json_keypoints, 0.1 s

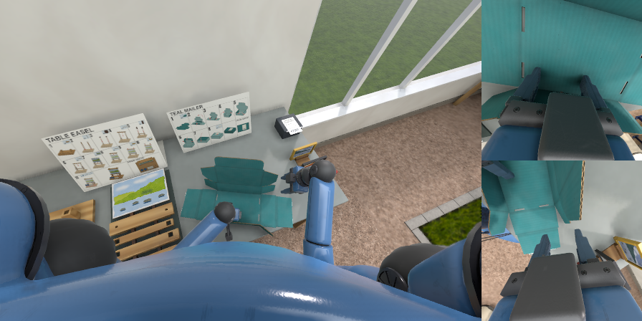R 413 -163 158, 16 34 -93, 99 -2 16, 50. L 306 71 17, 21 0 -98, -2 -100 0, 80. Base. Camera 94 5 887, 50 3 -86, 7 -100 0
{"right": {"points": [393.4, -203.9, 269.0, 377.9, -162.7, 152.0, 447.2, -163.9, 163.4]}, "left": {"points": [281.0, 71.6, 134.6, 305.5, 21.2, 17.3, 307.0, 121.2, 17.3]}, "base": [0.0, 0.0, 0.000]}

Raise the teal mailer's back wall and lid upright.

{"right": {"points": [399.8, -205.0, 268.8, 384.1, -163.8, 151.8, 453.4, -165.0, 163.1]}, "left": {"points": [285.8, 70.3, 129.3, 310.5, 19.6, 12.2, 312.2, 119.6, 12.0]}, "base": [0.1, 0.0, 0.000]}
